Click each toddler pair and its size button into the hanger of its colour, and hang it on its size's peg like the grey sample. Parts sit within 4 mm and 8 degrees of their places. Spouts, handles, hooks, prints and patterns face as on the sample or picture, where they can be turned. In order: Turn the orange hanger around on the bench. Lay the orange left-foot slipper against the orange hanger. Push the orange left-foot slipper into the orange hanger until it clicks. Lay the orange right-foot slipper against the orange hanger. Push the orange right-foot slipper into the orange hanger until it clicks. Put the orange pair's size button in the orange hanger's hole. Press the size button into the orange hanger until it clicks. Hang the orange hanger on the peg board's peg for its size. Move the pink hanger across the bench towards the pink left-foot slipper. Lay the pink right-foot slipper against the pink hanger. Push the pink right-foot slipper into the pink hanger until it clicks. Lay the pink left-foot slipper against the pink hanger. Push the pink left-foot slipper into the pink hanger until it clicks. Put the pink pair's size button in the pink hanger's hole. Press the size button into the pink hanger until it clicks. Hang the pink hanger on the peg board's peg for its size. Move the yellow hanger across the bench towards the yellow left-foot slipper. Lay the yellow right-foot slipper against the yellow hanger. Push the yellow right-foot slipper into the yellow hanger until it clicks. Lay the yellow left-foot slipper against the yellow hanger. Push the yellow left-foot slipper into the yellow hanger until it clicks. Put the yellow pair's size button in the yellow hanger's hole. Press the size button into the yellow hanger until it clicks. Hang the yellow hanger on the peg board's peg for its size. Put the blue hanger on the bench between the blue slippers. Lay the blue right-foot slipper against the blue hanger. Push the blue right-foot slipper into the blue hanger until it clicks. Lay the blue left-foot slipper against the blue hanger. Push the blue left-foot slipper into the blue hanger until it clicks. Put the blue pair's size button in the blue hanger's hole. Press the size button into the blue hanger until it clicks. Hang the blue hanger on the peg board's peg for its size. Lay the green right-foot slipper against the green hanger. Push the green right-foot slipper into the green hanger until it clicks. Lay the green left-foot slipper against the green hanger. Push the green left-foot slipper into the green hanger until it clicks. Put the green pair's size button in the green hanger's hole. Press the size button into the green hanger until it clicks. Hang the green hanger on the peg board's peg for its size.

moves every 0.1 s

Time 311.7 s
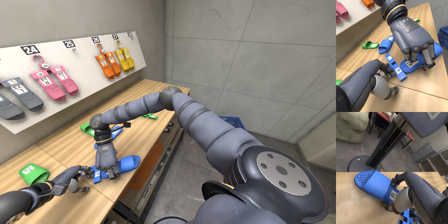C540 R440631305494600497537499407049t515514624i523579625m506578625r490543556l478542551e504559338 L416631291526596506521501402030t515476624i524431625m506431625r490460566l479461559e373578192 E462540

R494500497
R494500497
R494500498
R494500498
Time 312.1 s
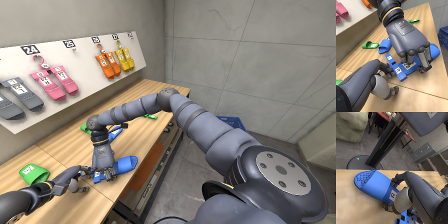C540 R438631304494600497537499407052t515512624i523580625m506579625r490543556l478542551e502560337 L417631291526596506521501402030t515476624i524431625m506431625r490460566l479461559e373578192 E462540

R493500497
R494500498
R497500499
hold
Li501499500m500500499
hold
Rt499513499i499493500m500494500
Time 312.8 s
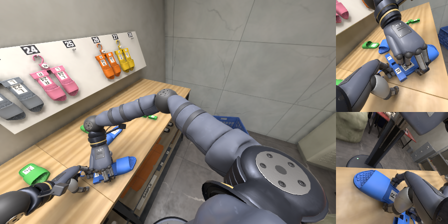C540 R436631303494600497537499407056t516510625i524581625m506581625r490543556l478542551e499561336 L416631291526596506521501402030t515476624i523431625m506431625r490460566l479461559e373578192 E462540

Rt500505500i500497500m500498500 Lm500500501
R501500500t500501500i500500499m500500499 Lm500500501
Rt500499500i500501500m500501500 Li501499501
R500498500t500498500i500502500m500502500
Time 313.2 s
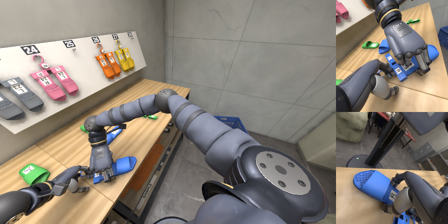C540 R436631303494600497537499407061t516508625i524584625m506582625r490543556l478542551e500561336 L416631291526596506521501402030t515476624i524431625m506431625r490460566l479461559e373578192 E462540

R500491500t500499500m500502500
R500483501
R502472502t500501500m500502500r500499502l500499501e504482504 Lm500499500
R506467504t499501500r500499504l500498503e509479505 Li499501499
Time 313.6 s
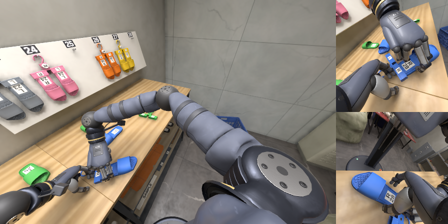C540 R436624303494600497537499407063t516507625i524585625m507584625r490542557l478542551e501556337 L417631291526596506521501402030t515476624i524430626m506431625r490460566l479461559e373578192 E462540

R518474515500500501500r500499503l501498506e521484511
R530485525t499501500r500499506l500499504e532489515
R536494532499501501500l500500502e539494516
R537499533499501501500r500499505l500500502e540498514
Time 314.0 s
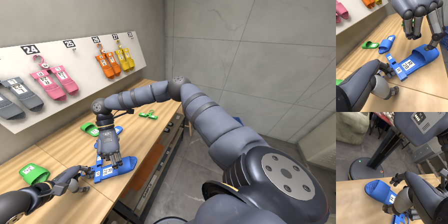C540 R447616313492600497536500407063t515508625i524585625m507585625r490541563l478540556e514551343 L417631291526596506521501402030t515476624i523431625m506431625r490460566l479461559e373578192 E462540

R537503532500501501500r500500502e538499511
R534508529500500501500r500500502 Le499498500
R526519522500500501500l501500501 L500500499
R518531514
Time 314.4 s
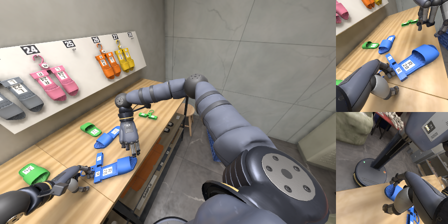C540 R461620325490599496536500407063t515508625i524585625m507585625r490540566l478540558e528552346 L416631291526596506521501402030t515476624i523431625m506430625r490460566l479461559e372577192 E462540

R509532506l501500501 L500502500499500499500
R501525502
R495515499l500499501 L500500499500500500500
R492507496 L500500499
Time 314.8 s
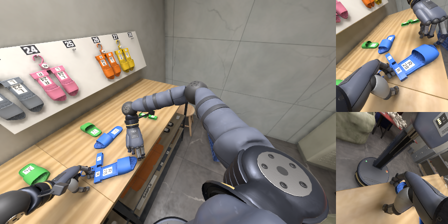C540 R463631327490599496536500407063t515508625i524585625m507585625r490540566l479540559e528558346 L417631291527596506521500402030t515476624i523431625m506431625r490460566l479461559e373577192 E462540

R489502495
R487501495
R486501495i499500500
R485501494m498500500 Li501497501
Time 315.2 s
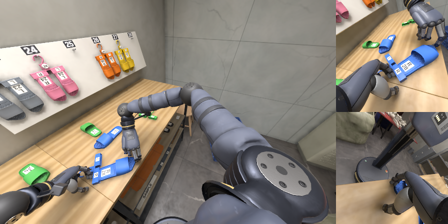C540 R459632325491600496536500407063t515508625i524585625m509586625r490540566l478539560e524559346 L416631291526596506521500402028t515476624i522434624m506430625r490460566l479461559e372577191 E462540

R483501493
R482501493m495499500e485499496 Li502493502
R480501493 Li504492502
R479501492i499499500m493499500 Li505490503
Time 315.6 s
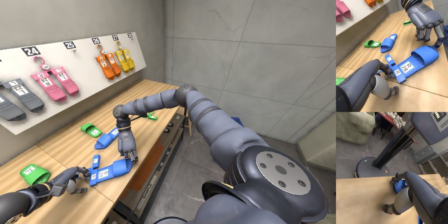C540 R455633324493600496538499408064t515508625i525586625m513587625r490540566l478539560e518560344 L414632290525597506523500403027t515476624i520437624m506431625r490460566l479461559e372577191 E462540

R478501490t500506500i499496500m493496500r500500499l500500499 Li506488503
R476501490t500511499i498493500m492492500r500500497l501500497 Li507486503
R479501491t500513499i498493500m491489500 Li508484503
R484501493t500510499r500500497l501501497 L516501504i509483503m500500501
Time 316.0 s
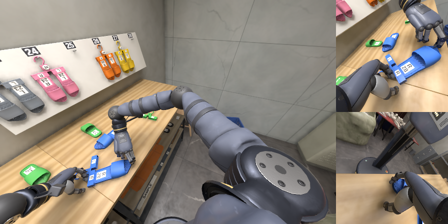C540 R451633322494600497540499408056t515517624i527584625m518590624r490540564l479539557e514561343 L412632290524597506524500403026t515476624i520438624m506431625r490460566l479461559e372577190 E462540

R491501496t500502500i496496500m489490500r500500497l501501497 Li510481503
R497501499t500496500i496498500m489491500 Li510480503
R502501501t500488501i498502501m489495501r500500502l500499504 Li511479503m500500499
R505501502i498503500m489494500r500499503l500499505 Li510480502
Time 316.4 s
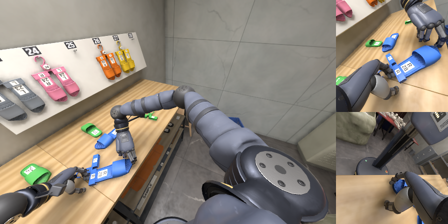C540 R454633323493600496540499408056t515516624i525583625m515589625r490540562l479539555e518561344 L413632290524597506524500403028t515476624i522434625m506431626r490460566l479461559e373577191 E462540

R508501503i498504500m489493500r500500502e514496505 L515501504i511481502
R509501503i498503500m489492500r500500502
R509501504t500499500i499503500m490491500
R510501505i500503500m492491500 Li507491500m500500501
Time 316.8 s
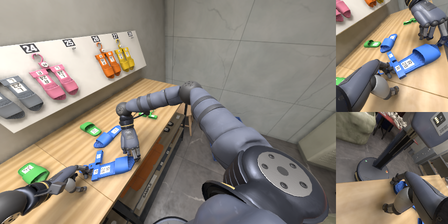C540 R459630325491600496538500407062t515509625i522586625m508585625r490540565l479539560e524557346 L415630291526596506523500403034t515476624i527422627m506431625r490460566l479461559e373576191 E462540

R511501505m493494500 Li506495500
R511501504m494497500 Li505498500
R507501502i501500500m496500500 Li502500500
Ri502499500m497502500 Li499502500
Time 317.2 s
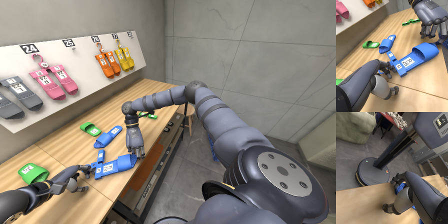C540 R464631327490599496536500407060t515508625i522587625m502579625r490540565l479539560e529557347 L416630291526596506522500402035t515476624i531421627m506431625r490460566l479461559e372577192 E462540

Rm498503500 Li498504500
Rm499504500 Li497505500
Ri501498501m501504500 Li498505499m500499500
Li498505499
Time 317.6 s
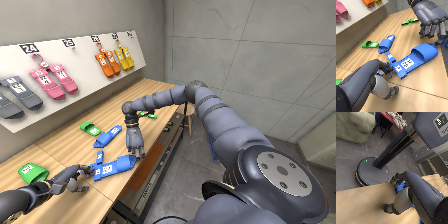C540 R464631327490599496536500407062t515508625i524587625m501583625r490540565l479539560e529557347 L416630291527596506521500402032t515476624i527427626m506431625r490460566l479461559e372577192 E462540

Ri501497500m502503500 Li498504499
Rt500497500i501500500m504504500 Li497503500m500499501
R500495501t500496500i500502500m504504500 L498495500i498501500
R501485501m503503500 L497487499
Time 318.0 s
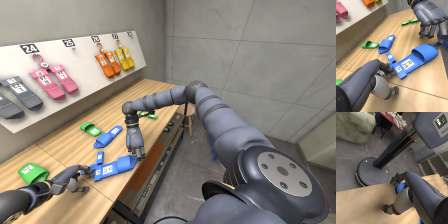C540 R464630327491599496536500407065t515507625i524587626m504587625r490540565l479539560e529557347 L417630291527596506521500402030t515476624i524431626m506431625r490460566l479461559e372576192 E462540

R501473501500503500500 L495477499
R501464502499508499500e511482501 L494470498e499493498
R493467507499519498500e509483501 L494471498m500501499e497486496
R481477513499531497500e506490500 L495479499
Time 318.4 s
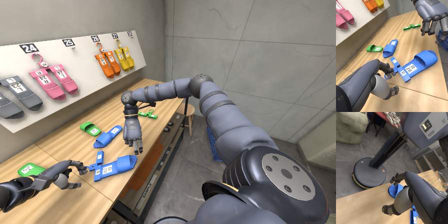C540 R463616328491600497522499402070t515505625i524589626m506589625r490540565l479539560e533551347 L414618290527596506521500402030t515476624i524431626m506430626r490460566l479461559e371571190 E462540

R474486518499537497500e504495500 L497488500
R474492519499539497500e505496500 L499496500
R475495517500539498500e506494500
R476496515501539498500e506493500
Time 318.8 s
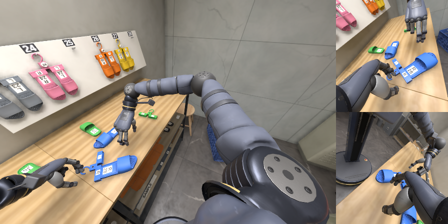C540 R452612336495600500465498406070t515505625i524589626m506589625r490540565l479539560e535548347 L413615290527596506521500402030t515476624i524431626m506431625r490460566l479461559e371569190 E462540

R476497515501539499500e505491500
R477500515501539499500e503488499
R477502515502539499500e500482497
R477503514502540500500e495478496
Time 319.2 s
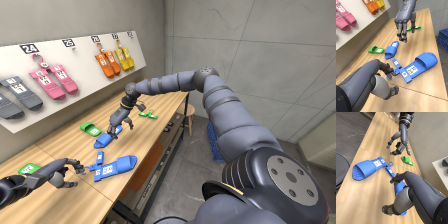C540 R442612343499600503419501442070t515505625i524589626m506589625r490540565l479539560e535543346 L413615290527596506521500402030t515476624i524431626m506431625r490460566l479461559e371569190 E462540

R477503514503540500500e486471493
R476505514503539500500e473462487
R478506513503534500500e464460482
R482505511503528500500e460461477 L499500500
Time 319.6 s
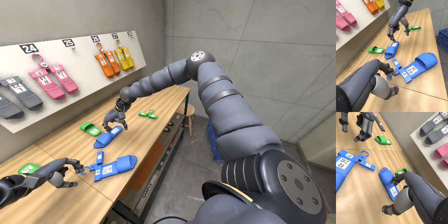C540 R432614349502600505400502495070t515505625i524589626m506589625r490540565l479539560e525529341 L413615290527596506521500402030t515476624i524431626m506431625r490460566l479461559e371569190 E462540

R484506510503524500500
R485506511503523500500e461479476
R484506511503523501500e469494484
R482506512502522501500e474503489
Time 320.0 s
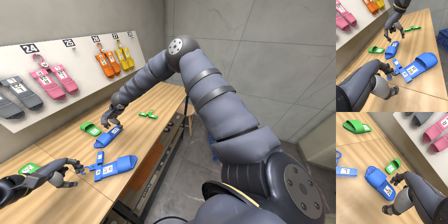C540 R425616354504600508405502530070t515505625i524589626m506589625r490540565l479539560e510520333 L413615290527596506521500402030t515476624i524431626m506431625r490460566l479461559e371569190 E462540

R484506511502518501500e479508493
R487504508502514501500e487510498
R493502504501508500500
hold
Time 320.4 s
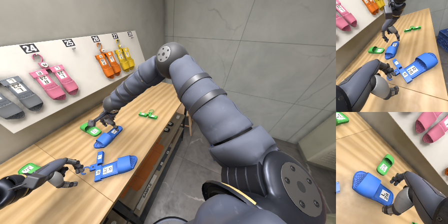C540 R420618358505599509413500549070t515505625i524589626m506589625r490540565l479539560e503524331 L413615290527596506521500402030t515476624i524431626m506431625r490460566l479461559e371569190 E462540

hold
hold
hold
hold
R499509501500498500500e502511506
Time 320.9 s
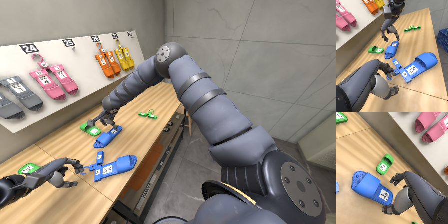C540 R419618358505599509413500549070t515505625i524589626m506589625r490540565l479539560e503524331 L413615290527596506521500402030t515476624i524431626m506431625r490460566l479461559e371569190 E462540

R499519502500497500500e503522511
R499524503500497500500e503526512
R499523503500498501500e502525510
R500519502e503521508
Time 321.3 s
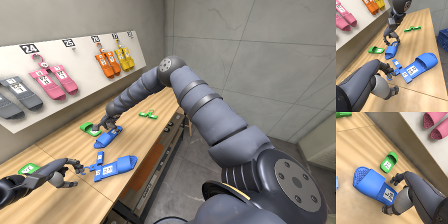C540 R419626358505599509411500546070t515505625i524589626m506589625r490540565l479539560e504534335 L413615290527596506521500402030t515476624i524431626m506431625r490460566l479461559e371569190 E462540

R500512501e501515505
R500505500e501506502
Re501502501
hold
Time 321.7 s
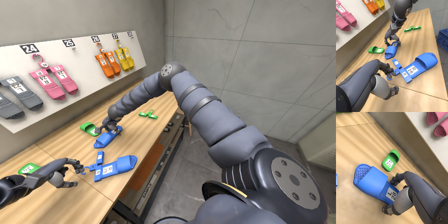C540 R419630359504599509411500546070t515505625i524589626m506589625r490540565l479539560e505538337 L413615290527596506521500402030t515476624i524431626m506431625r490460566l479461559e371569190 E462540

hold
Ri500501499
R500501500t500503499i500498499m500496500 Lt500504500i500496500m500496500
Rt500504500i500496500m500495500 Lt500512500i500488500m500487500
Rt500505500i500493500m500495500 Lt500514500i500486500m500485500
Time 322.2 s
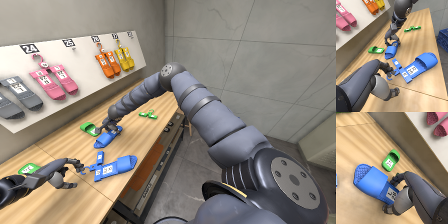C540 R419631359504599509411499546064t515508624i524588625m506585625r490540565l479539560e505538337 L413615290527596506521500402045t515483625i524423626m506423625r490460566l479461559e371569190 E462540

Rt500505500m500495500 Lt500511500
Rt500504500i500494500m500495500 Lm500496500
Rt500499500i500494500m500495500
Rt500499500m500501500
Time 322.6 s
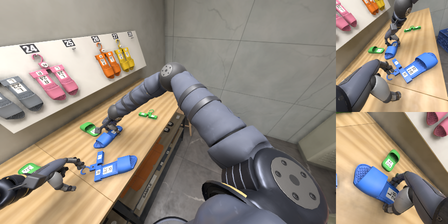C540 R419631359504599509411499546059t515508624i524582625m506581625r490540565l479539560e505538337 L413615290527596506521500402060t515491625i524416626m506416625r490460566l479461559e371569190 E462540

Rt500503500i500499500m501500500
Rt500510500i500499501m500498500r500501499l500500499
Rt501514499i499496500m500494499r500500497l500500497
R500500500t501514499i499494500m500493499l501500497
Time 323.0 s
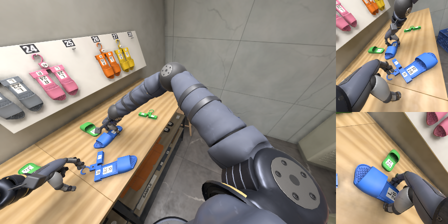C540 R419630359504599509411499546055t515512624i524582626m506581625r490540563l479539558e505538337 L413615290527596506521500402060t515491625i524416626m506416625r490460566l479461559e371569190 E462540

R500493500t501513499i499492500m500492499r500500497e505499502
R500482499500499499500t500513499r500500497l501501497e511499505
R499471497500496500500i500492499e517497507
R499466495499491500500r500500497l500500498e520501509 L500500501
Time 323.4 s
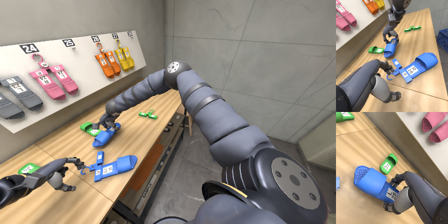C540 R419624358504599509410500543052t515513624i524580626m506579625r491540560l479540555e509537339 L413615290527596506521500402060t515491625i524416626m506416625r490460566l479461559e371569190 E462540

R502471491498480499500i500494499r500501497l500500498e525507511 L498502507
R506481487497470499500e526514512 L496505515
R507489484497465499500e525528512 L493508525500501500500
R508493483497462500500t501514498i499493499m500492498r499501499l500501498 L491510530
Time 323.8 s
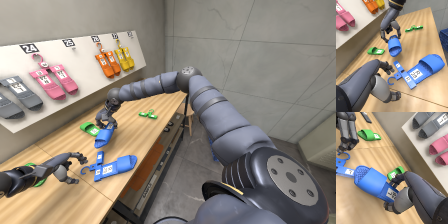C540 R421613352502600507400502499049t515515624i524579625m506578625r491541558l479540553e520543344 L411617298527596505520500402060t515491625i524416626m506416625r490460566l479461559e371570195 E462540

R509497483497461500500 L492509527500501500500
R509497483497461500500 L494506520
R509499481497461500500i500493499r500501499l500501499 L497504511
R508500481498461501500e486516497
